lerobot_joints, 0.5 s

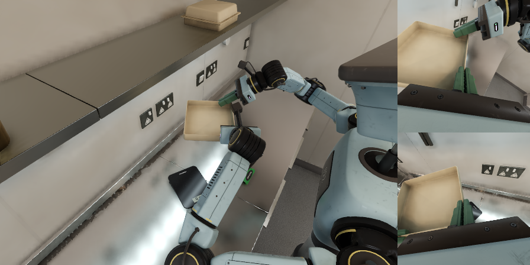R joints 68 55 -44 126 -117 76 36, 491 -193 1424, 72 35 -60, 44 -90 0, 3. L joints 71 23 -57 126 -123 68 32, 392 -79 1419, 39 -78 -49, -89 -45 0, 3. Torso joints 561. Camera 228 498 1917, 34 -66 -66, -88 -48 3
{"right_j1.pos": 67.6, "right_j2.pos": 55.5, "right_j3.pos": -44.3, "right_j4.pos": 126.0, "right_j5.pos": -116.9, "right_j6.pos": 76.3, "right_j7.pos": 35.7, "right_grip.pos": 3, "left_j1.pos": 70.6, "left_j2.pos": 23.0, "left_j3.pos": -57.5, "left_j4.pos": 126.0, "left_j5.pos": -123.0, "left_j6.pos": 67.9, "left_j7.pos": 31.9, "left_grip.pos": 3, "t1.pos": 560.6}

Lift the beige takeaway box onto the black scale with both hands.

{"right_j1.pos": 52.6, "right_j2.pos": 56.7, "right_j3.pos": -49.3, "right_j4.pos": 119.2, "right_j5.pos": -129.0, "right_j6.pos": 58.7, "right_j7.pos": 30.5, "right_grip.pos": 5, "left_j1.pos": 57.8, "left_j2.pos": 23.3, "left_j3.pos": -65.1, "left_j4.pos": 117.2, "left_j5.pos": -134.5, "left_j6.pos": 55.1, "left_j7.pos": 23.2, "left_grip.pos": 5, "t1.pos": 559.5}
